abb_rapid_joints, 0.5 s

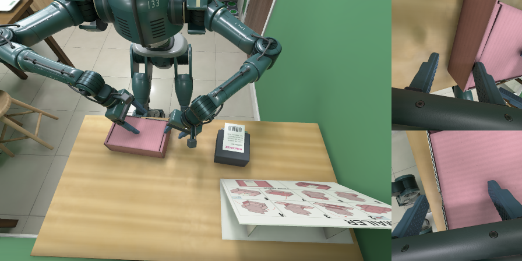R joints 94 33 -101 107 95 -51 -11, 437 2 78, 8 49 -87, 99 -12 2, 86. L joints 84 48 -89 95 110 -67 35, 478 138 64, -5 -50 -86, -9 -86 50, 51. Torso joints 262. Base. Camera 793 226 670, -48 -1 -88, -3 100 1
T_ROB_R: MoveAbsJ [94.5,32.6,-100.8,107.1,95.5,-51.3,-11.2], vmax, fine, tool0;
T_ROB_R: g_MoveTo 85.9;
T_ROB_L: MoveAbsJ [83.9,48.3,-89.5,95.2,109.7,-67.1,35.3], vmax, fine, tool0;
T_ROB_L: g_MoveTo 50.5;
Set_torso [262.0];
Set_base [0.0,0.0,0.0];

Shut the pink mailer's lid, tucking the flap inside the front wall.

T_ROB_R: MoveAbsJ [93.1,32.0,-101.3,105.8,95.8,-51.0,-12.2], vmax, fine, tool0;
T_ROB_R: g_MoveTo 86.3;
T_ROB_L: MoveAbsJ [84.7,48.2,-89.5,95.4,109.8,-67.7,36.0], vmax, fine, tool0;
T_ROB_L: g_MoveTo 50.3;
Set_torso [265.9];
Set_base [0.0,0.1,0.0];
